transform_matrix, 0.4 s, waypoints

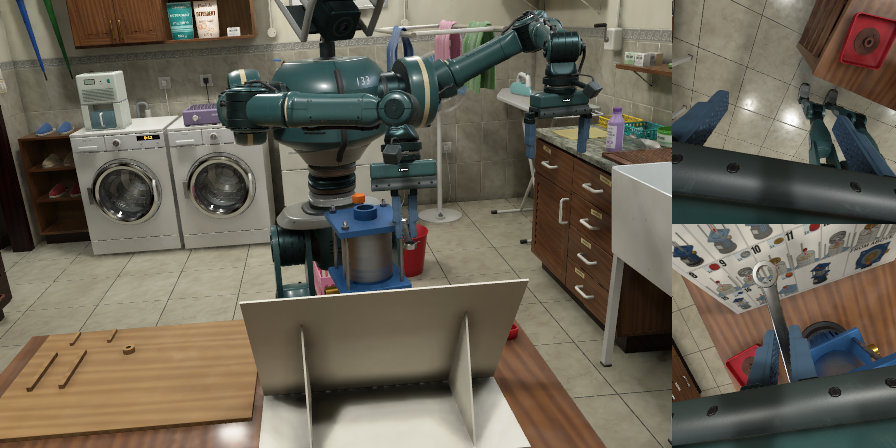R 591 2 1105, 23 -5 -97, -27 -96 -2, 13. L 396 407 1167, 0 0 -100, 0 -100 0, 110. Base. Camera 1523 -313 1463, -93 19 -33, 22 97 -6
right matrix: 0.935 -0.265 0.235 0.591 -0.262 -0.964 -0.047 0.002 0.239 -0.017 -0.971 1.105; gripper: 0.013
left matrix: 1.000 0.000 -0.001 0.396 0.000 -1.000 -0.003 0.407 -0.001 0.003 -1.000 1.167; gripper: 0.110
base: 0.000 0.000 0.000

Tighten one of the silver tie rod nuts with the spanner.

right matrix: 0.804 -0.561 0.196 0.578 -0.545 -0.828 -0.133 -0.028 0.236 0.000 -0.972 1.105; gripper: 0.000
left matrix: 1.000 0.000 0.001 0.395 0.000 -1.000 -0.001 0.405 0.001 0.001 -1.000 1.168
